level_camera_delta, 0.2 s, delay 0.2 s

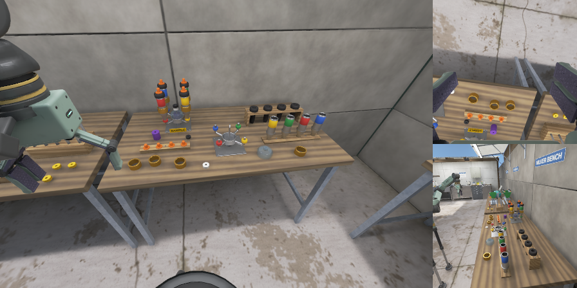R -251 239 198, 0 100 0, -96 0 -29, 120. Base. Head -17 40. Camera 597, 0 64 77, 100 0 0

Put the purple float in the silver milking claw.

B505496498
